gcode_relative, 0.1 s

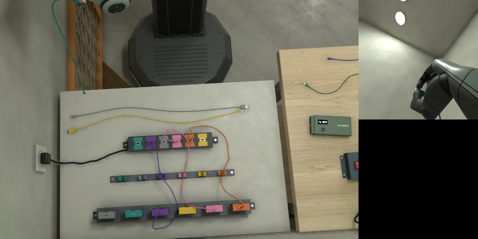R 392 -237 1510, 96 26 -10, 9 7 99, 1, tips 24 41 129, 24 67 131, 8 54 76, -14 52 67. Base. Camera 807 -53 2269, -20 1 -98, 5 100 0

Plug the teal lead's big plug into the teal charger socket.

G91 G1 X-16.7 Y10.7 Z-13.4 A-4.8 B0.4 C2.3 S0.0
